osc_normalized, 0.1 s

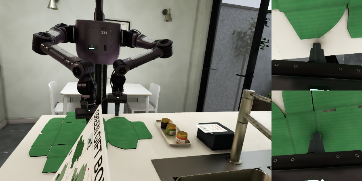R 572 -25 16, 14 9 -99, 0 -100 -9, 0. L 334 116 15, 0 0 -100, -17 -99 0, 0. Base. Camera 1302 9 388, -95 21 -22, 20 98 7

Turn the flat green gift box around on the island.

[0.000, 0.000, 0.000, 0.000, 0.000, 0.000, 1.00, 0.022, 0.005, -0.012, 0.000, 0.000, 0.000, 1.00, 0.000, 0.000, 0.000]
